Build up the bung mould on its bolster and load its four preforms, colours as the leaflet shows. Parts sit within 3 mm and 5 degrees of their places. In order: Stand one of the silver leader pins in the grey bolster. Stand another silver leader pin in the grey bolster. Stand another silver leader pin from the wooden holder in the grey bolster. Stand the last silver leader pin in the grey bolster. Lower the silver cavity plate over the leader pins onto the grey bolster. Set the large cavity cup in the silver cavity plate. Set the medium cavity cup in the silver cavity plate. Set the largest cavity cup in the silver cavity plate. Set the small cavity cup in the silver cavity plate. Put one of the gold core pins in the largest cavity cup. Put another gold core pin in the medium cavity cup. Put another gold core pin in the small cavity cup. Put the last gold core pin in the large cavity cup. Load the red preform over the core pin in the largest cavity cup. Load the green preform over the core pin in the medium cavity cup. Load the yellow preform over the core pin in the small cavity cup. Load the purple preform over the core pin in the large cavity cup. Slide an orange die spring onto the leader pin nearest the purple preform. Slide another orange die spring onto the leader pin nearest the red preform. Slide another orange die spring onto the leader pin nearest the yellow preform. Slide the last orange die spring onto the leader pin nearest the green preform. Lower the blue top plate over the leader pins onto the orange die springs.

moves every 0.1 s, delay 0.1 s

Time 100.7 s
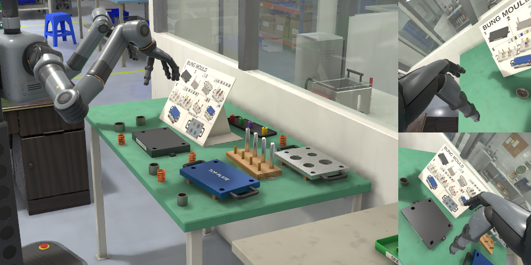C520 R459635779501600501573499569096t517487622i529606624m506607625r482607621e391641711 L412641898500600500428500431096t517513622i529394623m506393625r482393621e338662877

hold
L495502502500502500500e498504496
L487506504500505500500e492510494
L474512508500509500500e480518501
L460518513500514500500e465525515
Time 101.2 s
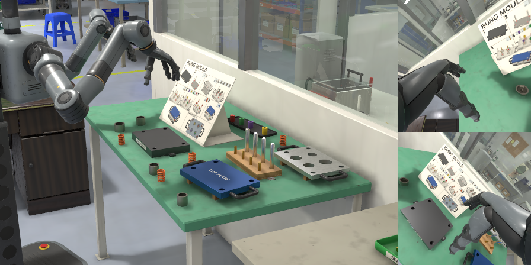C520 R459635779501600501573499569096t517487622i529606624m506607625r482607621e391641711 L408643899500600500424500435096t517513622i529394623m506393625r482393621e336664875

L452523516499517500500e451527526
L450524517499518500500e442523530
L450523516499518500500e437518526
L450523515499518500500e441517512
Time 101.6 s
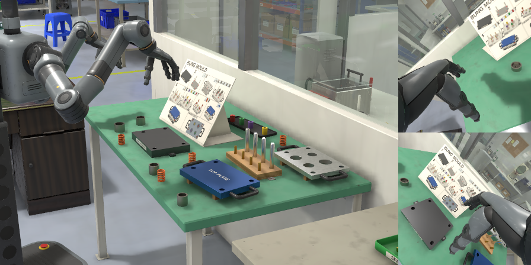C520 R459635780501600501573499569096t517487622i529606624m506607625r482607621e391641711 L388653905501600500410501455096t517513622i529394623m506393625r482393621e317675884

L450523514499518500500e448517497
L450524515500518501500e454515488
L450524516500518501500e449509492
L450524516499518500500e438501500
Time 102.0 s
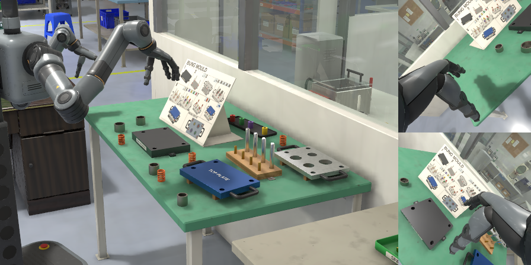C520 R459635779501600501573499569096t517487622i529606624m506607625r482607621e391641711 L366663911500600500402500482096t517513622i529394623m506393625r482393621e293682885

L450524516499518500500e431493504
L450523516500518500500e436489499
L450523515500518500500e443486495
L451523515499517500500e456489489
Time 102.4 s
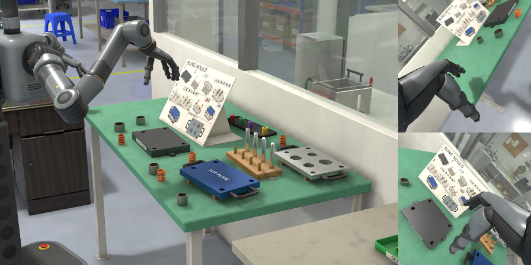C520 R459635780501600501573499569096t517487622i529606624m506607625r482607621e391641711 L345673918501600501400500509096t517513622i529394623m506393625r482393621e266680884

L451524515499517500500e460486490
L451524515500518500500e463484492
L452523515500518501500e465479496
L454522514500517501500e470479498
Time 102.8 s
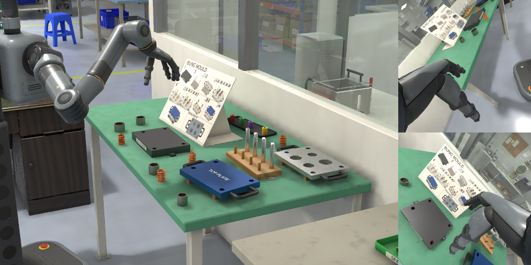C520 R459635779501600501573499569096t517487622i529606624m506607625r482607621e391641711 L324683924501600500406501535096t517513622i529394623m506393625r482393621e247674880

L467516510500514500500e480484501
L485507505500510500500e490489505
L498501501500505501500e496493506
L501500500500502501500
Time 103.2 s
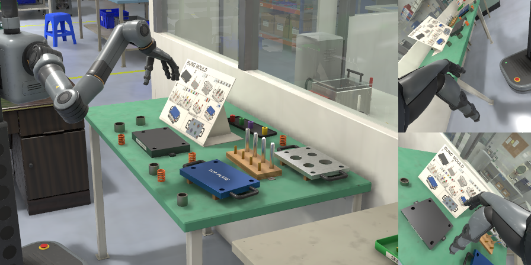C520 R459635780501600501573499569096t517487622i529606624m506607625r482607621e391641711 L312688928500600500415500552096t517513622i529394623m506393625r482393621e238667880

hold
hold
R499499500
R500496500e500496500 L500496500e500496500
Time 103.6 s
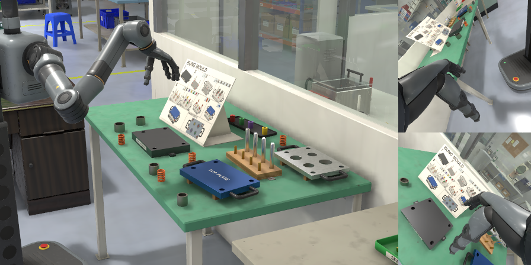C520 R459635779501600501573499569096t517487622i529606624m506607625r482607621e391641711 L313688928500600500415500553096t517513622i529394623m506393625r482393621e238666881

R500491500e500491500 L501491500e499491500
R500485500e500485500 L500485500e500484499
R500480500e500480500 L500480500e500480499
R500475500e501476500 L500475500e500477500
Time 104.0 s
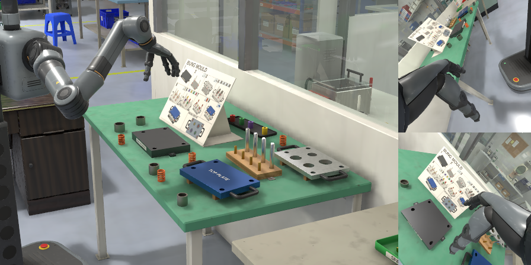C520 R459630780501600501573499569096t517487622i529606624m506607625r482607621e391637711 L313683928500600500415500553096t517513622i529394623m506393625r482393621e238662881

R500472500e502475500 L500472500e499477501
R500473500e502476500 L500473500e499477501
R500477500e501478500 L500477500e500478500
R500479500e500479500 L500479500e500479499
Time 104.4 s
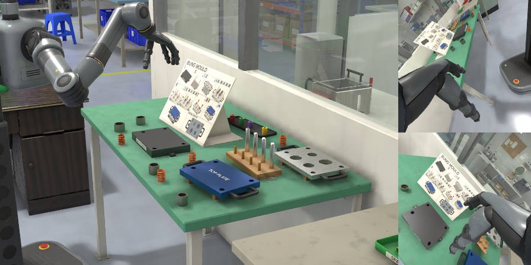C520 R459618779501600500573499569096t517487622i529606624m506607625r482607621e392626711 L313672928500600500415500553096t517513622i529394623m506393625r482393621e238652882

R500479500e500479500 L500479500e500479499
R500479500e500479500 L500479500e500479499
R500479500e500479500 L500479500e499479499
R500479500e500479500 L500480500e499479500
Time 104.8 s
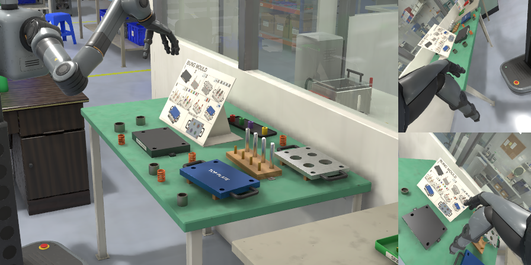C520 R459609780501600501573499569096t517487622i529606624m506607625r482607621e392617711 L313663928500600500415500553096t517513622i529394623m506393625r482393621e238643882

R500480500e499479500 L500480500e499479500
R500480500e499479500 L500480500e500479499
R500478500e500478500 L500478500e500478499
R500477500e500478500 L500478500e500478500
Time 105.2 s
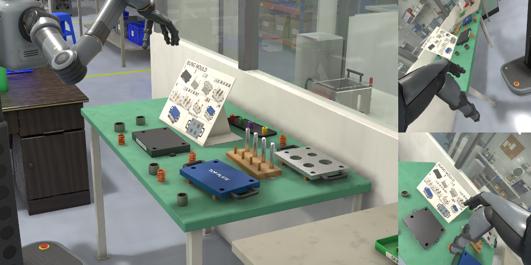C520 R459600780501600501573499569096t517487622i529606624m506607625r482607621e392608711 L313654928500600500415500553096t517513622i529394623m506393625r482393621e238634881

R500479500e499479500 L500479500e500479499
R500484500e497481499 L500484500e500479498
R500490500e497486499 L500490500e499485498
L500496500
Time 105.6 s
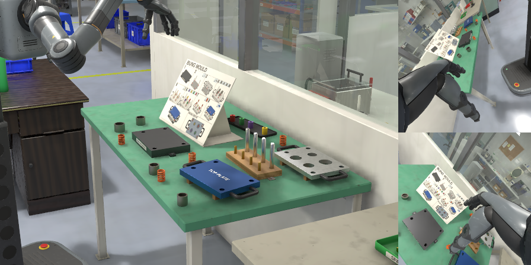C520 R459592780501600501573499569096t517487622i529606624m506607625r482607621e392599711 L313646928500600500415500553096t517513622i529394623m506393625r482393621e238625881

R499499500
hold
R500499500
hold
hold
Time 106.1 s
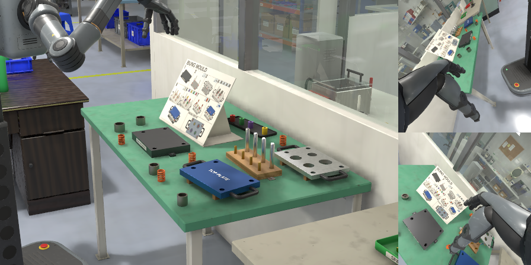C520 R459592780501600501573499569096t517487622i529606624m506607625r482607621e391598711 L313645928500600500415500553096t517513622i529394623m506393625r482393621e238623881

B500500496
B500500488
B500500478
B500500469
R500500498 L501499499 B500500462
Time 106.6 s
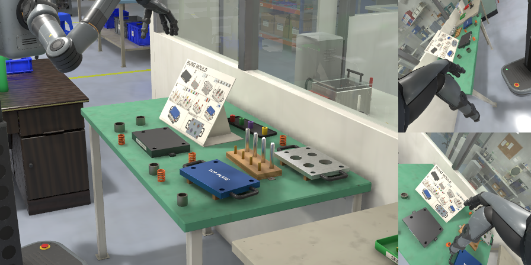C520 R458592775501600500575499566096t517487622i529606623m506607625r482607621e389598708 L316645928500600500417500555096t517513622i529394623m506393625r482393621e240623883

B500500455
B500500449
B500500442
B500500436
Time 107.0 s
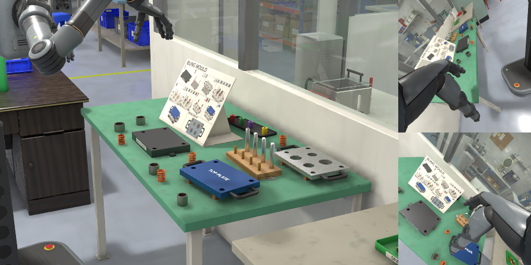C520 R454592756501600500583499556096t517487622i529606623m506607625r482607621e376598699 L333645926500600500424500565096t517513622i529394623m506393625r482393621e252623891

R500500499 B500500430
B500500426
L501500499 B500500422
B500500419
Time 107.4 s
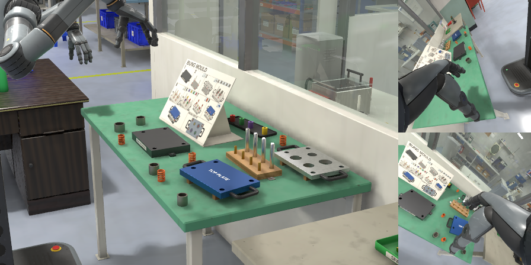C520 R442592727501600500592499538096t517487622i529606623m506607625r482607621e354598687 L358645918500600500439500579096t517513622i529394623m506393625r482393621e271623901

B500500417
R499499500 B500500416
B500500416
B500500416
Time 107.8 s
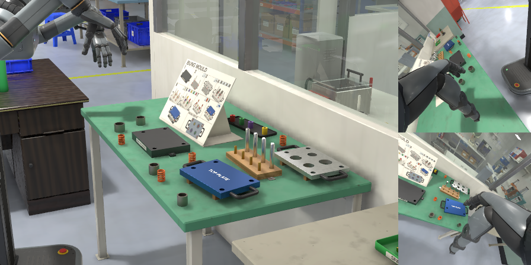C520 R420592697501600500599499515096t517487622i529606623m506607625r482607621e325598680 L385645903500600500460500592096t517513622i529394623m506393625r482393621e297623907

B500500418
B500500420
R500500500 B500500424
B500500427
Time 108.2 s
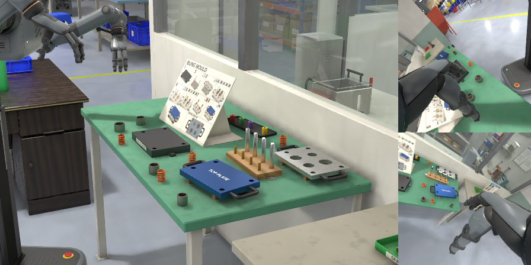C520 R391592673501600500600499490096t517487622i529606623m506607625r482607621e295598680 L408645881500600500484500599096t517513622i529394623m506393625r482393621e323623907

B500500432
B500500438
L500499501 B500500445
B500500452
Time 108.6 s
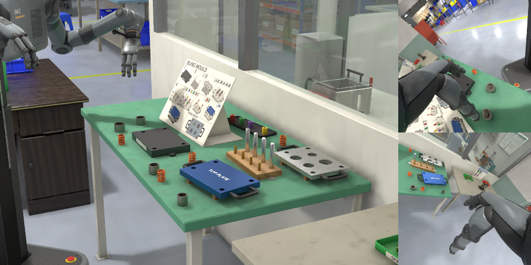C520 R363592659501600500595499470096t517487622i529606623m506607625r482607621e271598685 L422645859500600500504500600096t517513622i529394623m506393625r482393621e345623902

R501499501 L500500501 B500500459
B500500467
R501500501 B500500475
L500500501 B500500483
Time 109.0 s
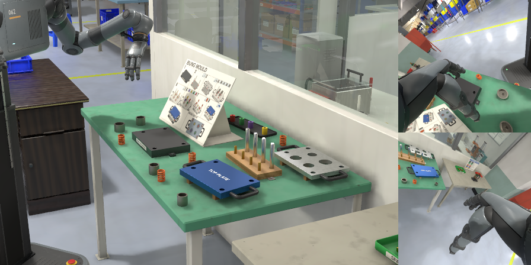C520 R345592653501600500591499458096t517487622i529606623m506607625r482607621e256598691 L428645844500600500517500599096t517513622i529394623m506393625r482393621e357623897

R501500500 L499500502 B500500491
B503500498
B510500501
R502500500 B519500501
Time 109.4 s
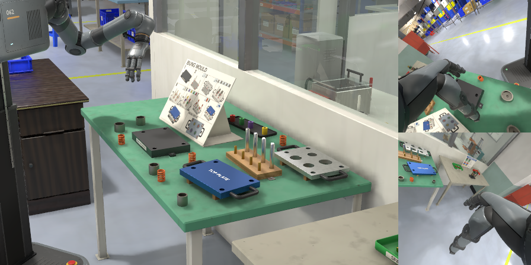C520 R340592652501600499589499455096t517487622i529606623m506607625r482607621e253598692 L430645840500600500520500598096t517513622i529394623m506393625r482393621e360623895

B529500501
B539500500
B547500500
L503501498 B554500500
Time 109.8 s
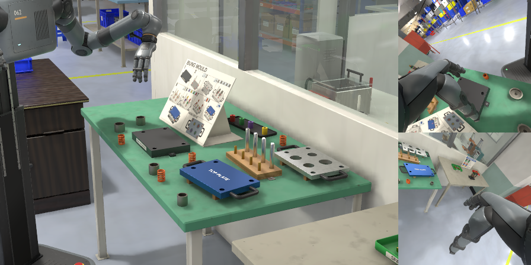C520 R351591647501600499589499455096t517487622i529606623m506607625r482607621e264598687 L440645836500600500520500598096t517513622i529394623m506393625r482393621e371623890

B559500500
B564500500
B567500500
B569500500
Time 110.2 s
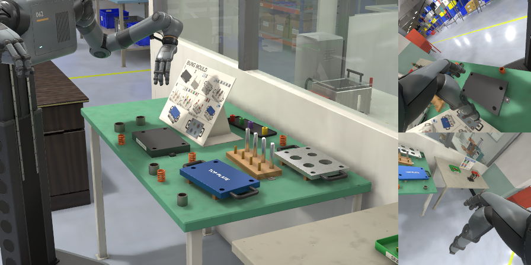C520 R373591636501600499589499455096t517487622i529606623m506607625r482607621e286598676 L462645824500600500520500598096t517513622i529394623m506393625r482393621e393623878

B570500500
B568500500
B565500500
B561500500
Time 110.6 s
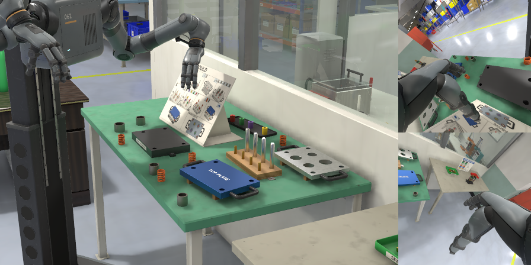C520 R401592622501600500589499455096t517487622i529606623m506607625r482607621e313598662 L490645810500600500520500598096t517513622i529394623m506393625r482393621e420623865

B557500500
B550500500
B542500500
B533500500
